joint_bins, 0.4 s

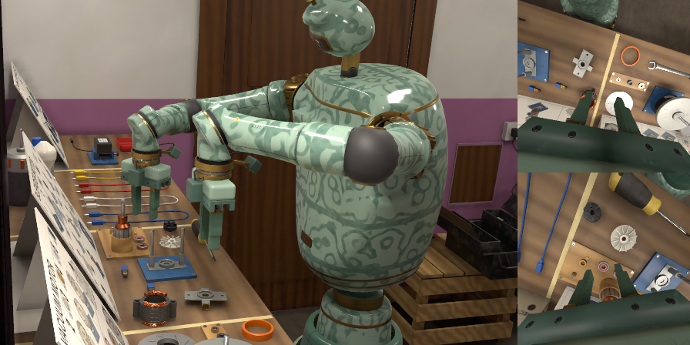R joints 80 35 -72 100 117 -122 63, 504 -161 79, 0 0 -100, -65 76 0, 39. L joints 118 52 -104 112 133 -104 93, 466 238 174, 1 -1 -100, -4 100 -1, 40. Torso joints 277. Base. Camera 828 1399 682, -34 -89 -30, -94 34 7

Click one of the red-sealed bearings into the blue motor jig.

112 119 134 114 108 133 105 90 127 132 127 129 127 127 126 93 128 128 128 128
